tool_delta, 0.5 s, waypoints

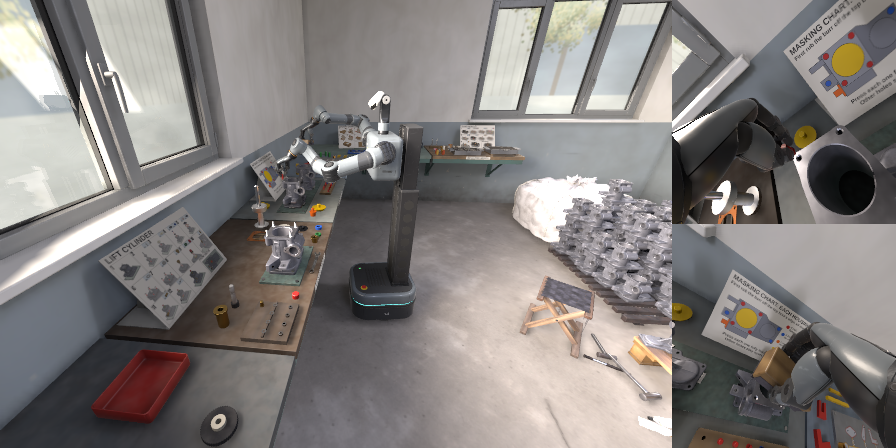R -210 343 2038, 0 100 1, -95 0 30, 42, tips 16 14 123, 26 73 124, 6 73 124, -15 73 121. L -341 493 1732, -9 100 1, 99 9 -12, 3, tips 16 -37 124, 24 -57 125, 6 -57 124, -14 -43 56. Base. Camera 722, 0 44 90, 100 1 0

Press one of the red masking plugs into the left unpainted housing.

R500499499500500500486t504535491i499482495m500490497r500495499 L500504511498498500497t504475489i499513495m500511495r500501501 B500500500
